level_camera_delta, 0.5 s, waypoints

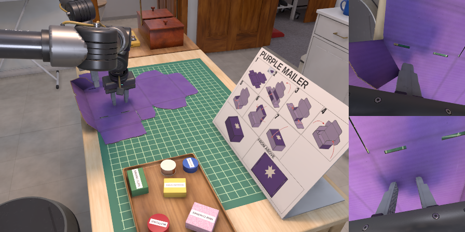R -212 607 954, -11 96 24, -91 0 -41, 36. L -320 585 1047, 5 99 -10, 91 0 41, 0. Base. Camera 624, 0 58 81, 100 0 0

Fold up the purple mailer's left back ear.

R499512500500500500501 L536487608510500497501 B500500500
